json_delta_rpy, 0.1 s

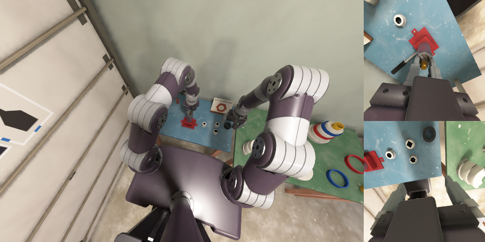R 413 -184 909, 0 0 -100, 0 -100 0, 94. L 463 87 856, -1 0 -100, -66 75 1, 24. Base. Head 16 62. Camera 5 17 1592, 45 13 -88, 27 -96 0

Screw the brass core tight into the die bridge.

{"left": {"position": {"x": 0.4, "y": -0.1, "z": -0.3}, "rotation": {"roll": 0.0, "pitch": -0.1, "yaw": 11.9}}}
